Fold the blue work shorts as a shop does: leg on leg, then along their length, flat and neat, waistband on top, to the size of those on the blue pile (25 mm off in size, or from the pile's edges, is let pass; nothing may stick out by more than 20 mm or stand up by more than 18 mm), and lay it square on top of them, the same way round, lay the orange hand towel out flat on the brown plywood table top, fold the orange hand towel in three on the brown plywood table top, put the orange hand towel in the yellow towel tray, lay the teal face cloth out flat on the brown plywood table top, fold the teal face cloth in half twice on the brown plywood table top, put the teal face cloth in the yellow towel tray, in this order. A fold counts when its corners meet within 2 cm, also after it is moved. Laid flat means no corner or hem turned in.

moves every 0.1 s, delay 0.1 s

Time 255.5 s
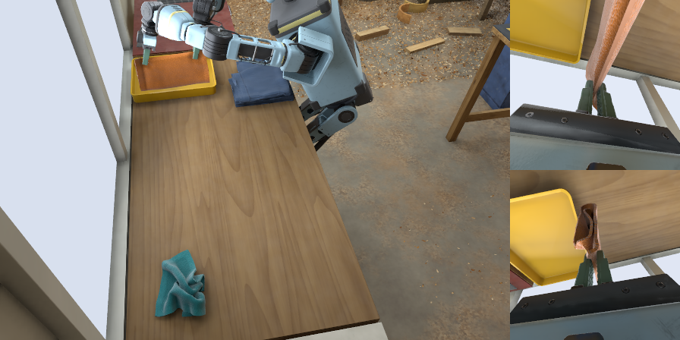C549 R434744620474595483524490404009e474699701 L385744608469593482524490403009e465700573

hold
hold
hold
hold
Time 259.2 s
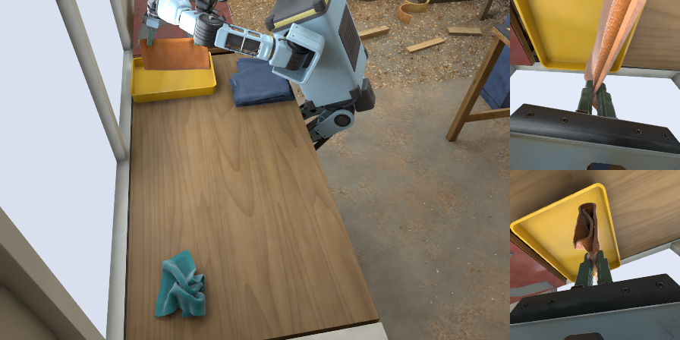C549 R434744646471595488506490401009e489700718 L384744644466593488505489401009e455700595

hold
hold
hold
hold
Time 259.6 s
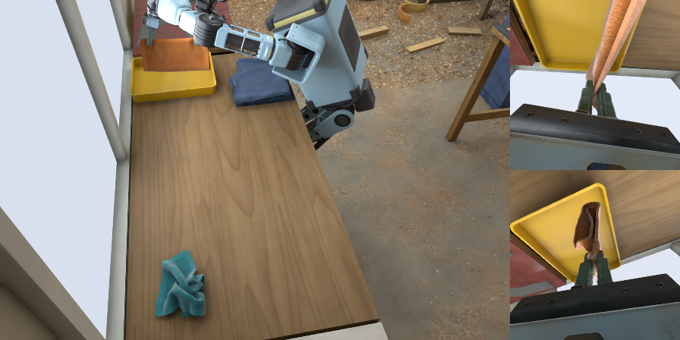C549 R434744646471595488506490401009e489700718 L384744644466593488505489401009e455700595

hold
hold
hold
hold
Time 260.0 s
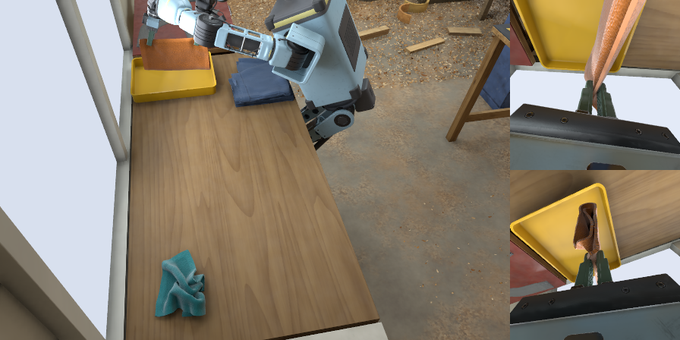C549 R434744646471595488506490401009e489700718 L384744644467593488505489401009e455700595

hold
hold
hold
hold
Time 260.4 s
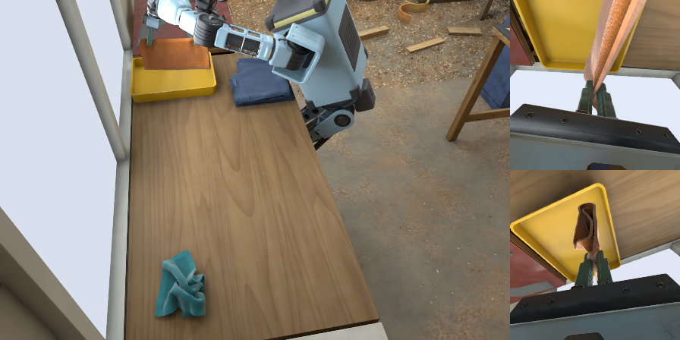C549 R434744646471595488506490401009e489700718 L384744644466593488505489401009e455700595

hold
hold
hold
hold
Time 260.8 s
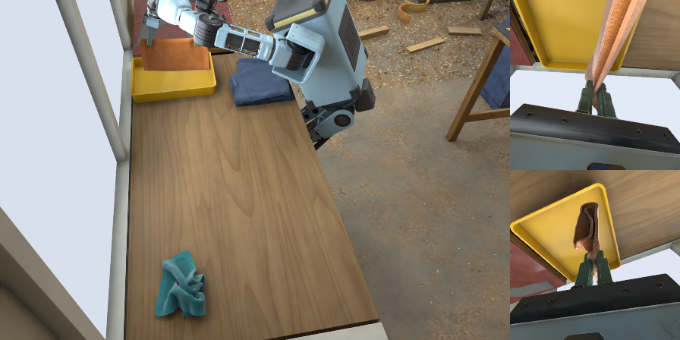C549 R434744646471595488506490401009e489700718 L384744644466593488505489401009e455700595

hold
hold
hold
hold
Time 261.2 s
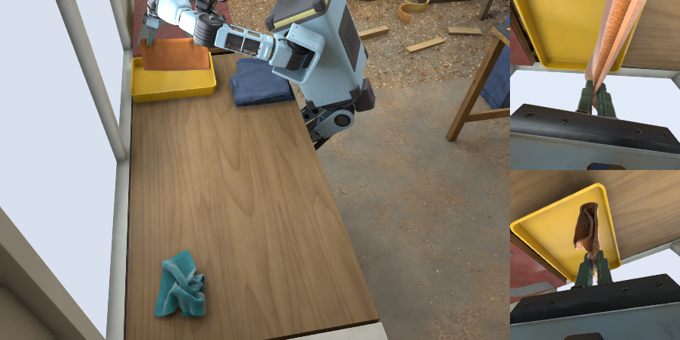C549 R434744646471595488506490401009e489700718 L384744644466593488505489401009e455700595

hold
hold
hold
R498501496499499500500 L499501492499499500500
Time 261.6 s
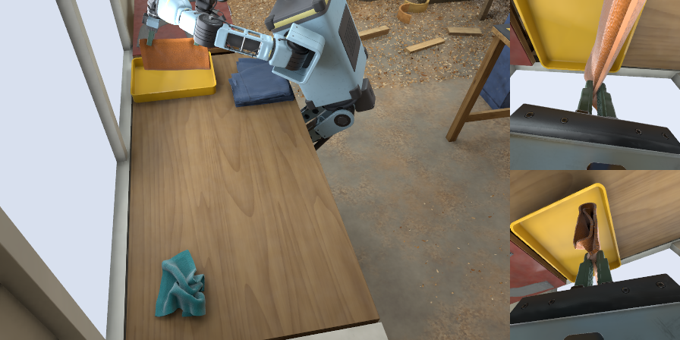C549 R434744646471595488506490401009e489700718 L384744644466593488505489401009e455700595

R495503491498497500500 L498503484498497500500
R493507486497496499500 L496507476497495500500
R492510485497495499500 L496511472497494500500
R493513487496494500500 L497515476497494499500
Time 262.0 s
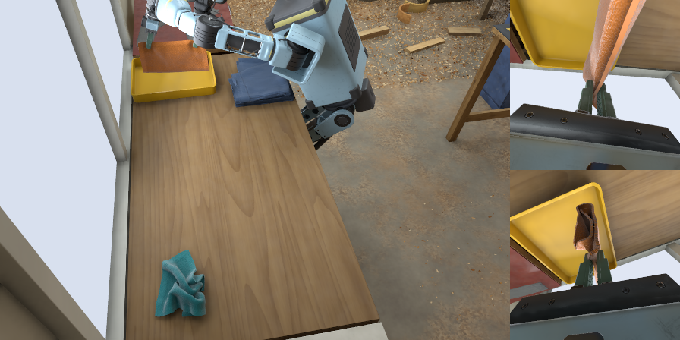C549 R432745643472595485510487401009e488702716 L383746638467593484510487401009e455700592

R496516490496494500500 L499516484497495499500
R499519494 L500519491497496500500
R501522496 L501522495
R501526497 L501526497
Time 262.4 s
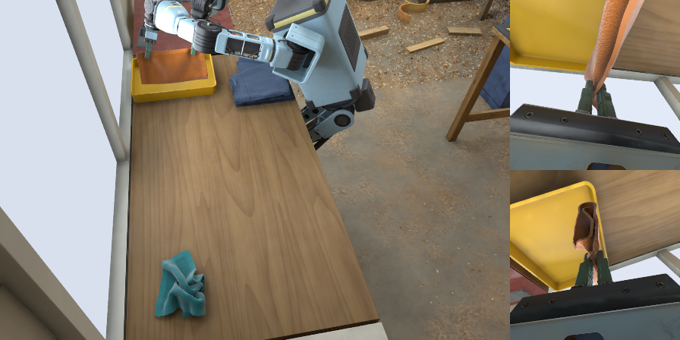C549 R430752639474594479517483403009e487707714 L382753630469592478517483403009e454703588

R501528497 L500528498
R501524499 L500525499
R500519500499500500500 L500519500
R500510500 L500510500
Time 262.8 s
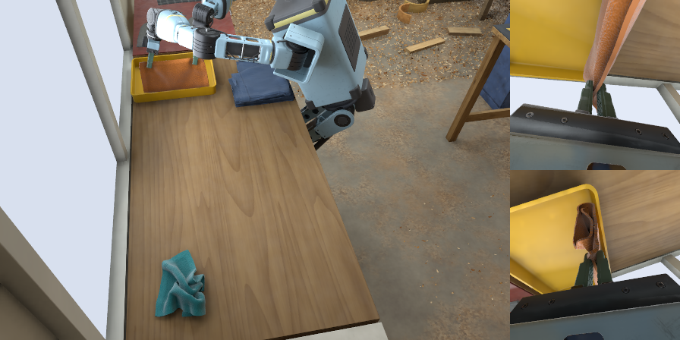C549 R430763637474594479517483403009e486713714 L382764629469592478517483403009e453708587

R501503500 L500503500
hold
hold
hold
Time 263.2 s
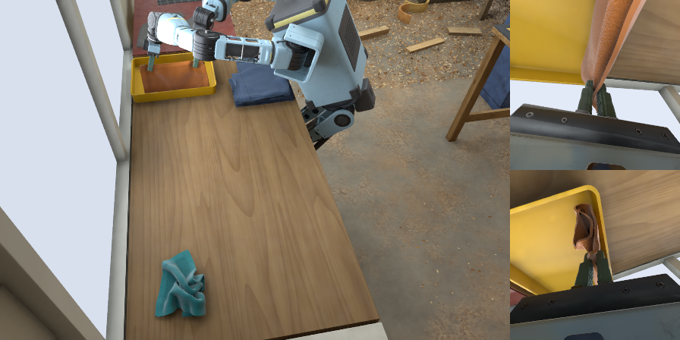C549 R430766638474594479517483403009e486714714 L382767629469592478517483403009e453710586

hold
hold
hold
hold
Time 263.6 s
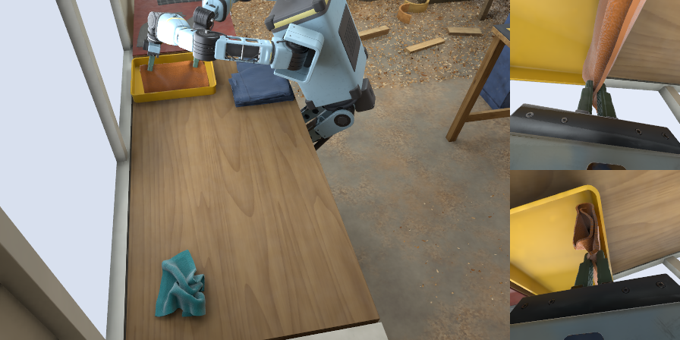C549 R430766638474594479517483403009e486714714 L382767629469592478517483403009e453710586

hold
hold
hold
R499503503 L500503503
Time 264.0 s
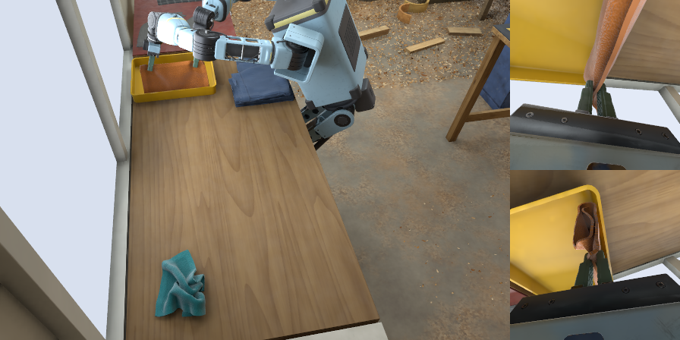C549 R430766638474594479517483403009e486714714 L382767629469592478517483403009e453710586

R499507507 L499507507
R498512511 L498512511
R497514514 L498514514
R497516515 L497515515
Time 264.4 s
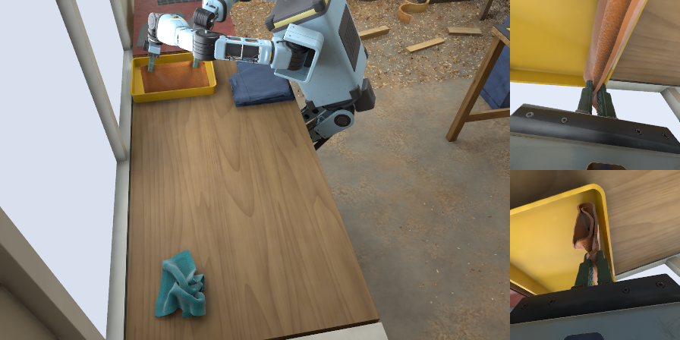C549 R430769640474594479517483403009e486716717 L382770632469592478517483403009e453711589

R497516516 L497516515
R498516515 L498516515
R498516515 L498516515501500500500
R497515515500499500500 L498515516
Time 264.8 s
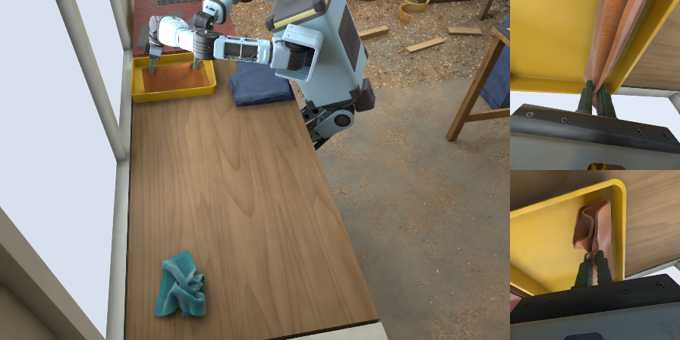C549 R429776647474594479517483403009e486720722 L381777638469592478517482403009e452716597

R497515515 L498516515
R498516515500500500500 L498516515
R498516515 L497516515
R497515515500500500500 L497515516
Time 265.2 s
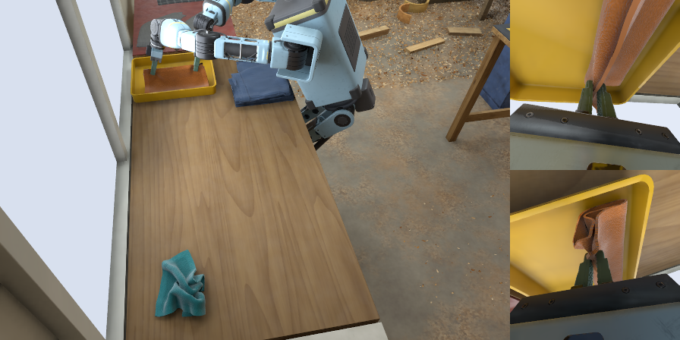C549 R427783654474594479517483403009e487723727 L380784645469593479517484403009e453721605

R497516516 L498516515
R498516515 L498516515
R498515514500500500500 L498516515
R498512511 L498512512
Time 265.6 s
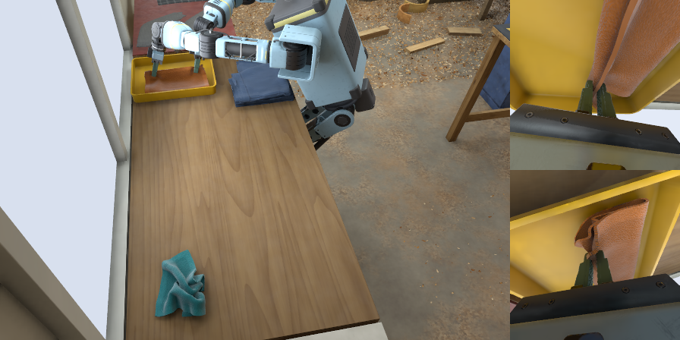C549 R426790660474594479517484403009e488727732 L379791652469593479517484403009e455727616

R498509508 L499509508500499500500
R499505505 L499505504
hold
hold
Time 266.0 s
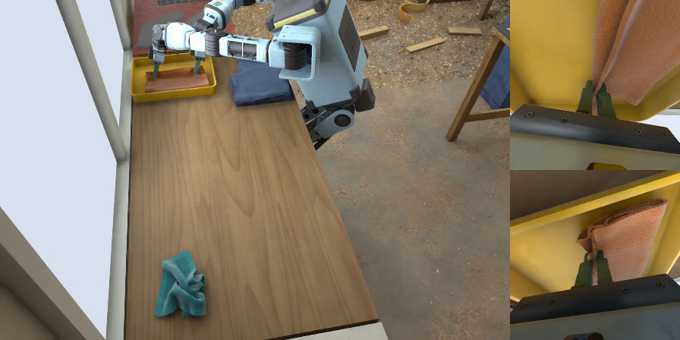C549 R425794664474594480517484403008e488729734 L378795656469593479518484403009e459732627

hold
L500500499500500500500
hold
R500500501502500500512 L500499501502500500511
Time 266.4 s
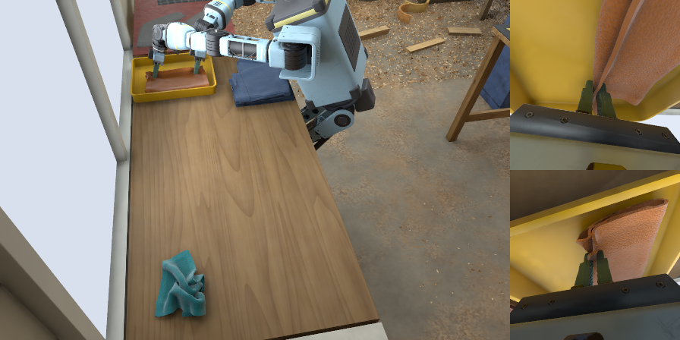C549 R426794664474594480517484403008e488729734 L378795656469593479517484403009e459732627

R500500504504500501500 L499499505504500501500
R499500506505500501521 L498499506505500501519
R498499507505500501500 L499500508505501501500
R498499507505500501515 L498499508505500501515
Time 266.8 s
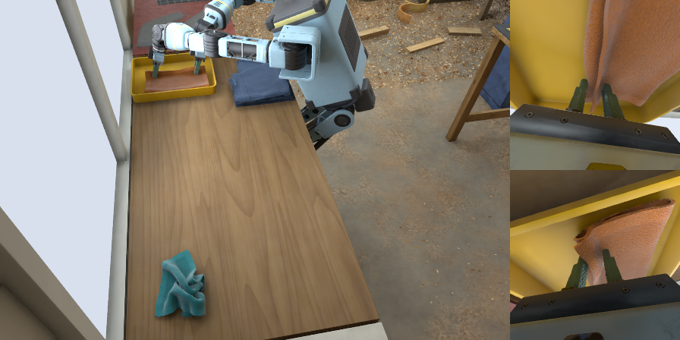C549 R426794666473595484517489402034e488728733 L378795657468593484517489402034e458731624

R499500507504500501500 L498499507504500501500
R499500508504500501513 L499500508504500501513
R499500508504500501500 L499500507504500501500
R499499505504500500500 L499500505504500500500
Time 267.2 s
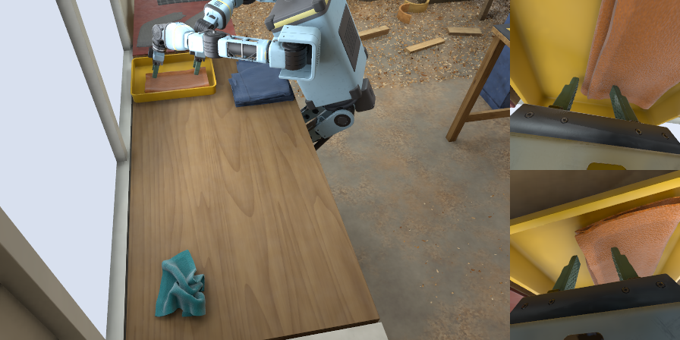C549 R425793669472595491517496402062e488726733 L377794661467594490517495402062e458731622

R499499502502500500500
L500500501
hold
hold
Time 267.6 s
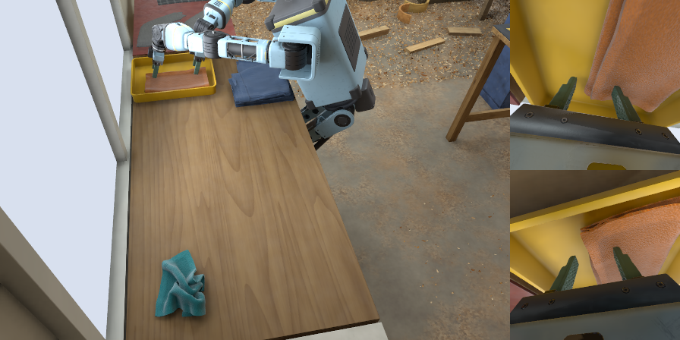C549 R424793670471596494517499402062e488726732 L377794662467594493517499402062e457731622

R500493501 L500492500
R500484501 L500483501
R500474501501500500500 L500473501
R501468500e501479501 L501468500501500501500
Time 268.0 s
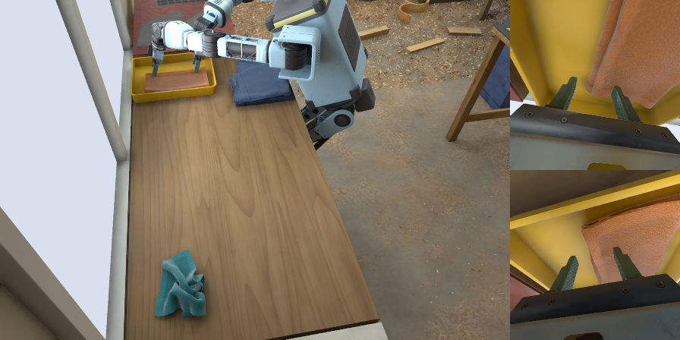C549 R424790671471596494517499402062e488724733 L377791662467594493517499401062e457729621

R501465498e500477498 L501464497
R501464495 L501464494500500500500
R501465492 L501465492
R501467491 L502466491
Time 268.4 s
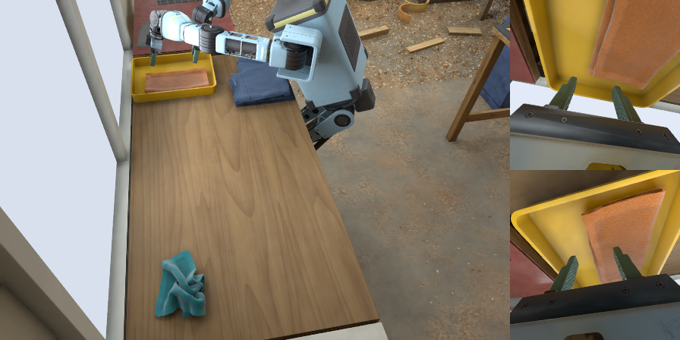C549 R425775670471596495517500402062e488715733 L377776661466594494517500401062e455720615

R501472491 L502472491
R501481492 L501481493
R501490496 L500490496
hold
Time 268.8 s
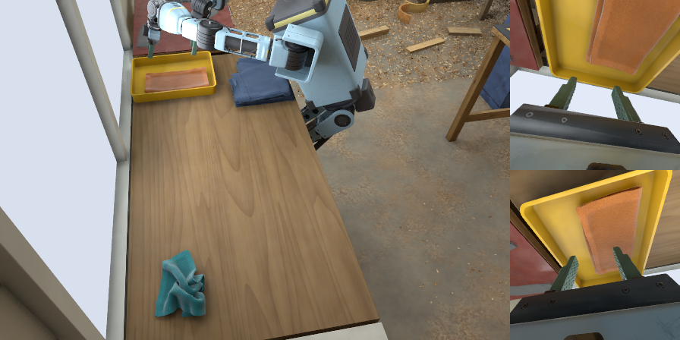C549 R426763666472596494517499402062e488709730 L378764658466594494517500401062e454713610

hold
R499500500
hold
R500500500 L500500499
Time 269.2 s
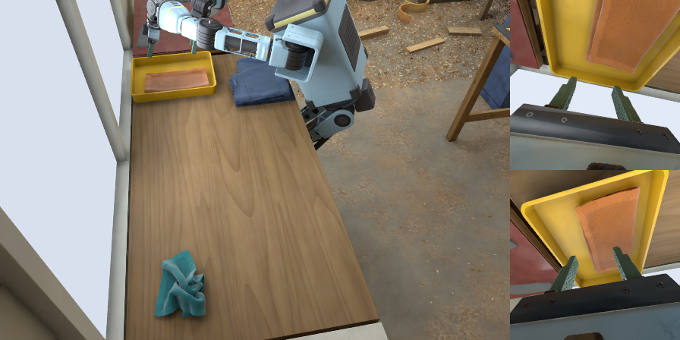C549 R426762666472596494517499402062e488709730 L378763657466594494517500401062e454713610

R501500503 L501500493501497499500
R502500506 L501500485501493498500
R502500509 L502500475502489496500
R503500512501500500500 L503500468503486495500
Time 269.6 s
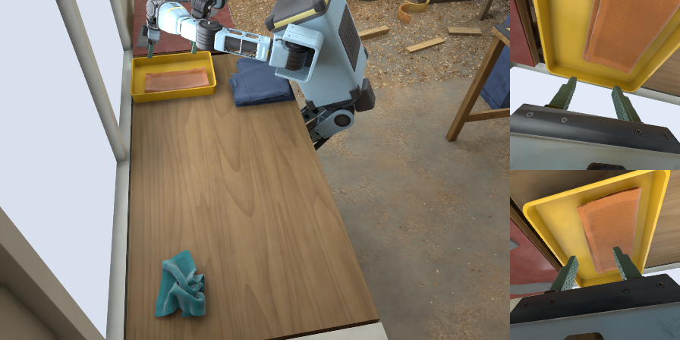C549 R426762667472596494517499402062e489709731 L378763654468594493522500402062e454712607

R503499513 L505500465503485495500
R503499513 L506500466503486495500
R503499513 L506500466503485494500
R503500513 L507500466503485494500
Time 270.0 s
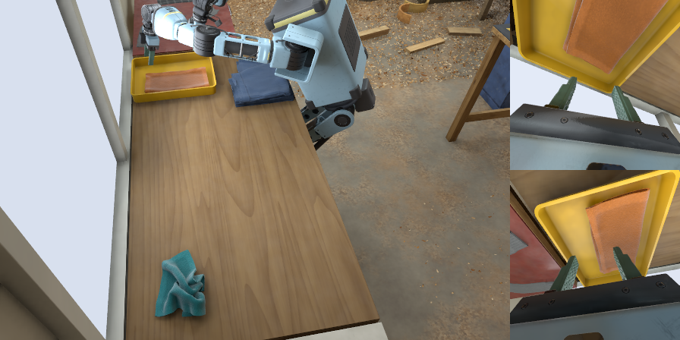C549 R427762672471596495517500402062e490708736 L380763640476597491542502409062e453711596

R503500513 L508501466503486495500e501495473
R503500513 L508501465503485495500e502496473
R503500512500501499500 L508500465503485495500
R503501512 L509501465503485494497
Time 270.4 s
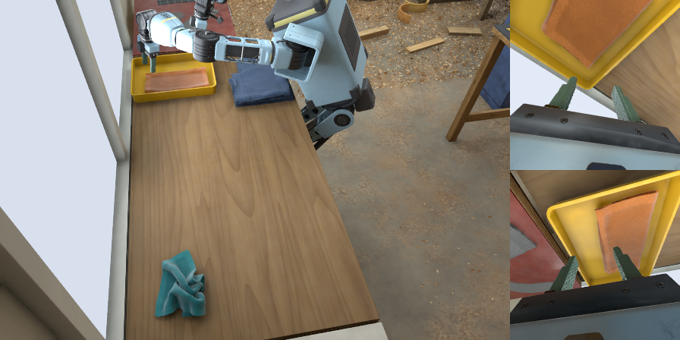C549 R428762678471596495517500402062e492707741 L383763625486599492562502422062e453710584

R503498512 L509498466504485495497
R503500512500500500496 L510501466504485496497
R503500512 L511501466504485497500
R503500512501500499495 L511502466505486497497
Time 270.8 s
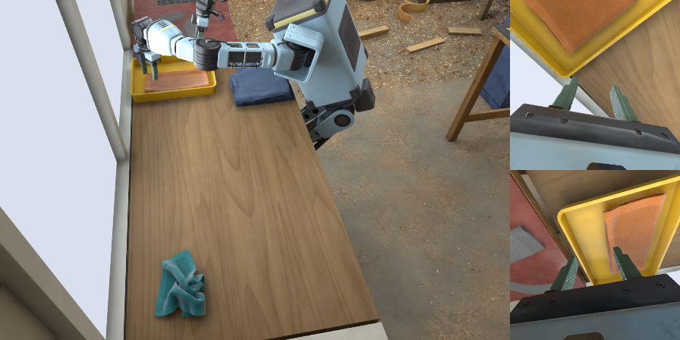C549 R430762683472596495516500401060e493708746 L387763610495600495578501438056e455711571

R503500511 L512502466506486497500
R503500511500501499497 L513503465506485498496
R503500511 L515504466505485498500
R503501511500500500496 L516504466505485497496
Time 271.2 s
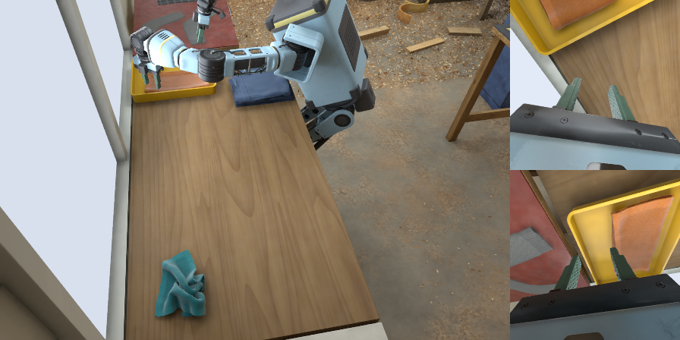C549 R431762688473596496516500401052e495708750 L393764595498600502590503457049e461712556

R503501512500500500500 L516505466506485497500
R504501511 L517505466506485498496
R503500511500501499500 L518505465505485498500
R503500510500501499496 L517505467505486498500
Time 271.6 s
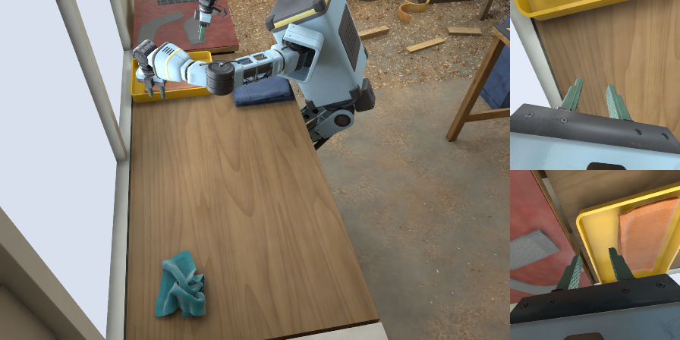C549 R433762693473596496516500401048e497708754 L400766580500599511598502479041e470715542

R502501508 L514504473504489498500
R502501506 L511503481503492498500
L506502490502496499500
hold
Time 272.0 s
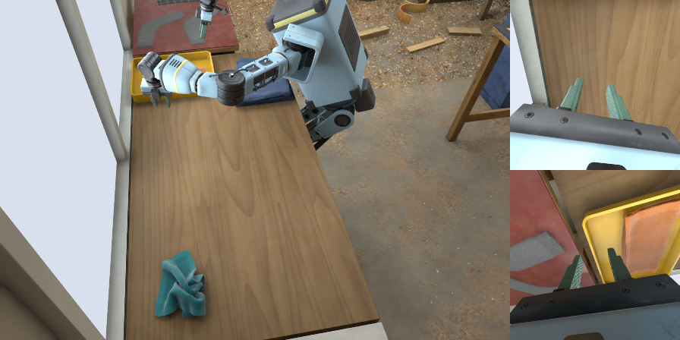C549 R434762697474596496515500401044e499709757 L406768568501599517600500496041e478717532

L500500500500500500500
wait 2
B499501500
B499503500
B498505500
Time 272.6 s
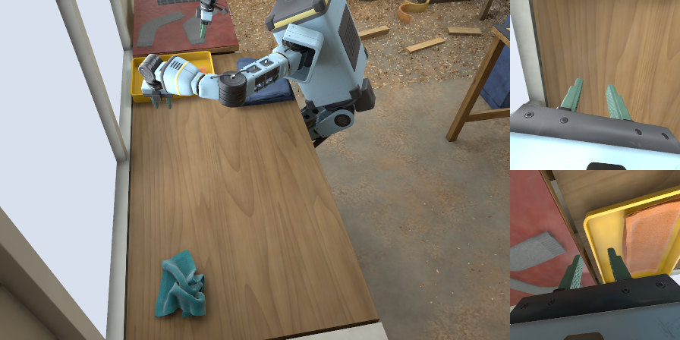C549 R434762697474596496515500401044e499708757 L407768567501598517600500497041e479718531

B496508501
B495510501
B495512500
B494514500
